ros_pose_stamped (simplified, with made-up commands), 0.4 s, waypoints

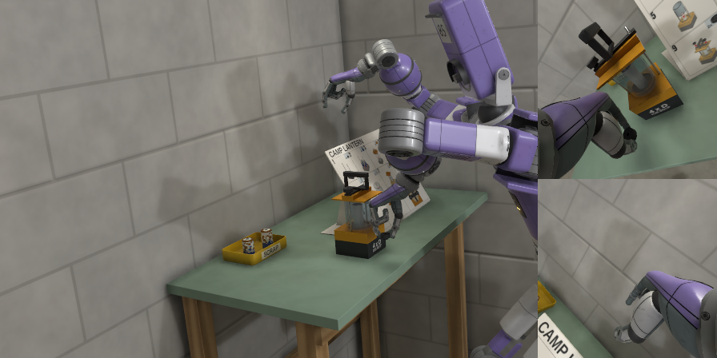R 465 -394 381, 32 -11 -94, 89 -30 34, 28, tips 16 17 124, 15 77 126, 6 44 74, -10 40 66. L 383 -9 82, 6 17 -98, -95 31 0, 9, tips 15 -31 124, 15 -65 125, 6 -45 63, -10 -42 56. Base. Camera 588 1597 643, 5 -97 -23, -99 -3 -11
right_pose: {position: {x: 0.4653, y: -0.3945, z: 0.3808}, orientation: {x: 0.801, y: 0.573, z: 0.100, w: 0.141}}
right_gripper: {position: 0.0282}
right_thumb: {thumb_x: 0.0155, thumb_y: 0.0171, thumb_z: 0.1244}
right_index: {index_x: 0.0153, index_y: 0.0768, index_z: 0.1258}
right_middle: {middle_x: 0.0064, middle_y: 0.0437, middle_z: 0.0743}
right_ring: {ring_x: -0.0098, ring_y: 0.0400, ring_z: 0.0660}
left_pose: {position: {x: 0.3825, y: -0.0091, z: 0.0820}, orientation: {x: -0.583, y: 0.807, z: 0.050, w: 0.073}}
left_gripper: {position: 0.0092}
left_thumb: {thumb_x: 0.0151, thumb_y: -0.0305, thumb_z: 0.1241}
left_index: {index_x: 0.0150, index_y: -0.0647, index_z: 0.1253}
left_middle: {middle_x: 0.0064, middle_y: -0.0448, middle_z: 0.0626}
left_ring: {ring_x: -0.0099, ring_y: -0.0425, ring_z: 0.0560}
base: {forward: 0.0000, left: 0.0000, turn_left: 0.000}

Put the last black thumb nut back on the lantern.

right_pose: {position: {x: 0.4654, y: -0.3946, z: 0.3810}, orientation: {x: 0.801, y: 0.574, z: 0.100, w: 0.141}}
right_gripper: {position: 0.0280}
right_thumb: {thumb_x: 0.0156, thumb_y: 0.0169, thumb_z: 0.1244}
right_index: {index_x: 0.0153, index_y: 0.0769, index_z: 0.1258}
right_middle: {middle_x: 0.0065, middle_y: 0.0437, middle_z: 0.0744}
right_ring: {ring_x: -0.0098, ring_y: 0.0401, ring_z: 0.0655}
left_pose: {position: {x: 0.3831, y: -0.0138, z: 0.1820}, orientation: {x: -0.594, y: 0.800, z: 0.052, w: 0.069}}
left_gripper: {position: 0.0000}
left_thumb: {thumb_x: 0.0162, thumb_y: -0.0481, thumb_z: 0.1183}
left_index: {index_x: 0.0178, index_y: -0.0467, index_z: 0.1194}
left_middle: {middle_x: 0.0064, middle_y: -0.0448, middle_z: 0.0623}
left_ring: {ring_x: -0.0099, ring_y: -0.0428, ring_z: 0.0555}
